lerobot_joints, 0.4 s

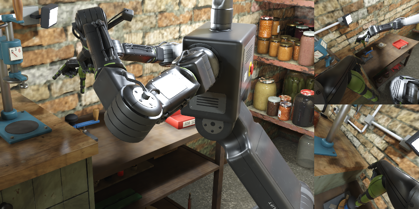R joints 65 28 -67 103 19 -69 59, 600 -38 268, 41 10 -91, 89 19 42, 72, tips 15 -12 123, 15 106 124, 6 44 74, -10 40 66, -21 39 60. L joints 68 88 -34 132 123 -75 16, 289 227 409, -20 -26 -95, -77 64 -1, 72, tips 15 12 123, 15 -106 124, 6 -44 74, -10 -40 66, -21 -39 60. Torso joints 402. Base. Camera -222 1167 750, 33 -87 -37, -93 -36 1
{"right_j1.pos": 64.6, "right_j2.pos": 27.7, "right_j3.pos": -66.5, "right_j4.pos": 102.9, "right_j5.pos": 18.9, "right_j6.pos": -68.5, "right_j7.pos": 59.1, "right_grip.pos": 75, "right_thumb_x.pos": 15.1, "right_thumb_y.pos": -12.3, "right_thumb_z.pos": 123.0, "right_index_x.pos": 15.4, "right_index_y.pos": 105.5, "right_index_z.pos": 123.8, "right_middle_x.pos": 6.1, "right_middle_y.pos": 43.6, "right_middle_z.pos": 74.2, "right_ring_x.pos": -10.0, "right_ring_y.pos": 40.1, "right_ring_z.pos": 66.4, "right_little_x.pos": -21.0, "right_little_y.pos": 39.4, "right_little_z.pos": 59.9, "left_j1.pos": 67.9, "left_j2.pos": 88.2, "left_j3.pos": -34.1, "left_j4.pos": 131.6, "left_j5.pos": 123.0, "left_j6.pos": -74.6, "left_j7.pos": 16.0, "left_grip.pos": 75, "left_thumb_x.pos": 15.1, "left_thumb_y.pos": 12.3, "left_thumb_z.pos": 123.0, "left_index_x.pos": 15.4, "left_index_y.pos": -105.5, "left_index_z.pos": 123.8, "left_middle_x.pos": 6.3, "left_middle_y.pos": -43.8, "left_middle_z.pos": 74.4, "left_ring_x.pos": -10.0, "left_ring_y.pos": -40.2, "left_ring_z.pos": 66.4, "left_little_x.pos": -20.9, "left_little_y.pos": -39.4, "left_little_z.pos": 59.9, "t1.pos": 402.1, "forward.pos": 0.0, "left.pos": 0.0, "turn_left.pos": 0.0}

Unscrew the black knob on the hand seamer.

{"right_j1.pos": 65.3, "right_j2.pos": 26.9, "right_j3.pos": -70.5, "right_j4.pos": 100.2, "right_j5.pos": 28.2, "right_j6.pos": -84.9, "right_j7.pos": 72.1, "right_grip.pos": 74, "right_thumb_x.pos": 14.9, "right_thumb_y.pos": -12.0, "right_thumb_z.pos": 123.1, "right_index_x.pos": 15.7, "right_index_y.pos": 105.6, "right_index_z.pos": 124.2, "right_middle_x.pos": 6.1, "right_middle_y.pos": 43.5, "right_middle_z.pos": 74.1, "right_ring_x.pos": -10.4, "right_ring_y.pos": 40.8, "right_ring_z.pos": 66.2, "right_little_x.pos": -20.7, "right_little_y.pos": 39.5, "right_little_z.pos": 59.9, "left_j1.pos": 67.8, "left_j2.pos": 88.3, "left_j3.pos": -34.1, "left_j4.pos": 131.6, "left_j5.pos": 123.0, "left_j6.pos": -74.6, "left_j7.pos": 15.9, "left_grip.pos": 75, "left_thumb_x.pos": 15.0, "left_thumb_y.pos": 11.9, "left_thumb_z.pos": 123.1, "left_index_x.pos": 15.7, "left_index_y.pos": -105.6, "left_index_z.pos": 124.2, "left_middle_x.pos": 6.3, "left_middle_y.pos": -43.6, "left_middle_z.pos": 75.1, "left_ring_x.pos": -10.1, "left_ring_y.pos": -40.2, "left_ring_z.pos": 66.3, "left_little_x.pos": -20.6, "left_little_y.pos": -39.5, "left_little_z.pos": 59.9, "t1.pos": 402.4, "forward.pos": 0.0, "left.pos": 0.0, "turn_left.pos": 0.0}
